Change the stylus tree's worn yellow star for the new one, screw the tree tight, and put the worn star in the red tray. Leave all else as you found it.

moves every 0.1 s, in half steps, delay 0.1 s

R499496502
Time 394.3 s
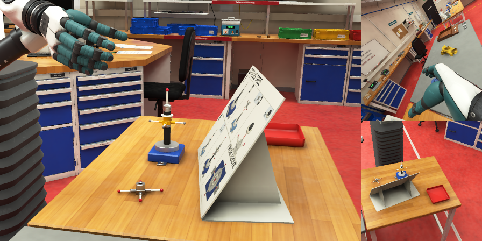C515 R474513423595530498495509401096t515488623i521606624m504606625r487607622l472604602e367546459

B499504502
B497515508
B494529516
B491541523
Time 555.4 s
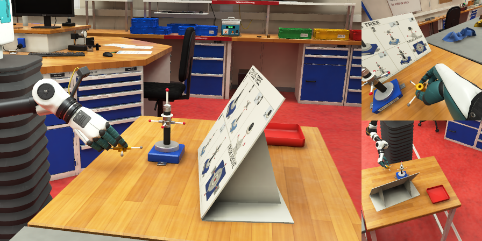C515 R462581509563568537551500414006t515532624i516563626m507544567r490540559l479540554e340566515

R500382502m500500497r500501498l500501498
R500384502500500500500
R503384503t502510497i501488496m500501498r500501499l500501498
R501384504
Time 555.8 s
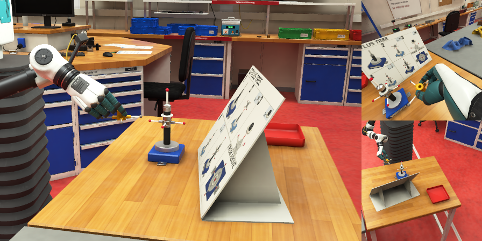C515 R462560509563568537551500414006t515532624i515563626m507544564r490541558l479541552e346559504

R501384504m500501498r499501499l500501499
R500392502
R500408502
R501434504i502489497r500502499
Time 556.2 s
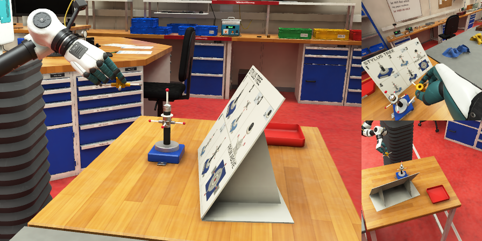C515 R462540509563568537551500414007t515532624i515562625m507545562r490542557l478542551e353549492

R501464504
hold
R501498504
hold
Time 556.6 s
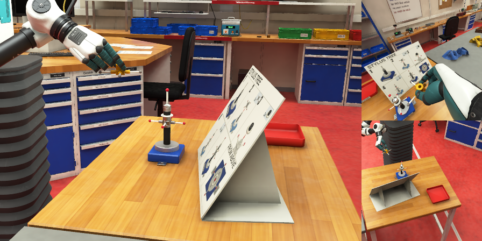C515 R462536509563568538551500414007t515532624i516562625m507545562r490543556l478542551e355546490

hold
B501500505
B504499515
B507498526
B510498536
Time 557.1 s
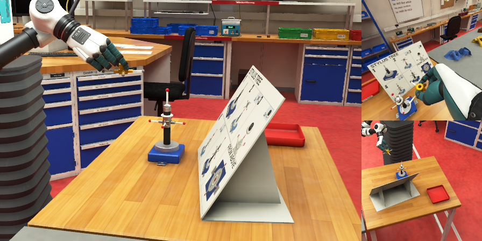C515 R468535515561568541556500417007t515532624i516562625m507545562r490543556l478542551e360546490

B512498546
B515497556
B517497563
B519497569
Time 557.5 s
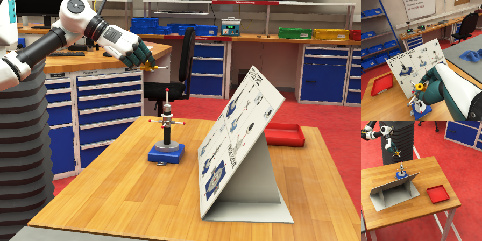C515 R484536533554568549567500426007t515532624i516562625m507545562r490543556l478542551e382546494

B520497575
B521496580
B521496582
B522496583
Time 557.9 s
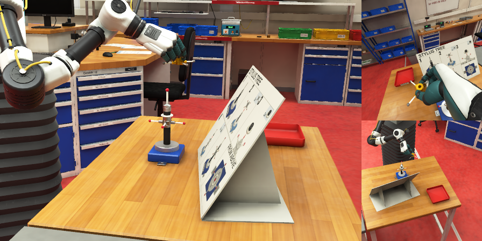C515 R504536566542568560582500443007t515532624i516562625m507545562r490543556l478542551e413547505

B523497583
B522497580
B521496578
B519496573
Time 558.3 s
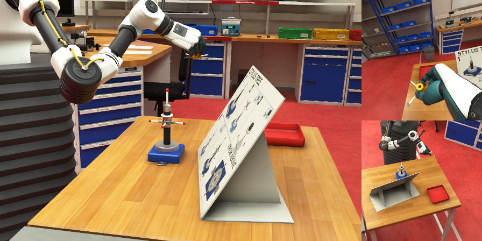C515 R515536604526568568593500464007t515532624i516562625m507545562r490543556l478542551e441547524

B517497566
B515498559
B513498551
B511498542
